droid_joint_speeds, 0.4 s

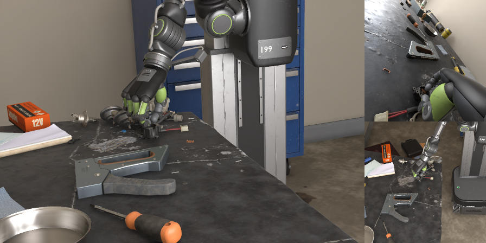R joints 164 13 -39 119 -66 -7 75, 401 -447 27, 0 0 -100, 62 -78 0, 4, tips 18 37 97, 21 65 97, 6 50 70, -12 46 64, -26 44 58. Torso joints 574. Camera 1653 -757 429, -91 28 -30, 31 95 -5

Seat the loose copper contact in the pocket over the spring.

[0.17, 0.08, 0.03, 0.00, 0.01, -0.15, -0.13, 0.95, 0.000, 0.000, 0.000, 0.000, 0.000, 0.000, 0.000, 0.000, 0.000, 0.000, 0.000, 0.000, 0.000, 0.000, 0.000, 0.000]
